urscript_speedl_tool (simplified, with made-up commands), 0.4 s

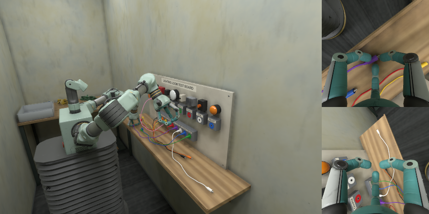R 50 356 830, 50 81 -30, -69 59 42, 22, tips 0 -19 133, 16 9 133, -16 10 132. L -263 631 1437, -15 94 29, -41 -33 85, 22, tips 0 19 133, 17 -9 132, -16 -9 133. Base. Camera 640, -1 31 95, 100 4 0

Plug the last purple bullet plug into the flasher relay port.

right: speedl(in_tool([-0.001, 0.001, -0.001, 0.00, 0.00, 0.00]), a=5)
right: rq_move(216)
right: set_thumb([0.000, 0.000, 0.000])
right: set_index([0.000, 0.000, 0.000])
right: set_middle([0.000, 0.000, 0.000])
left: speedl(in_tool([-0.012, -0.007, -0.004, -0.20, 0.00, 0.00]), a=5)
left: rq_move(215)
left: set_thumb([0.000, 0.000, 0.000])
left: set_index([0.000, 0.000, 0.000])
left: set_middle([0.000, 0.000, 0.000])
set_base([0.000, 0.000, 0.000])
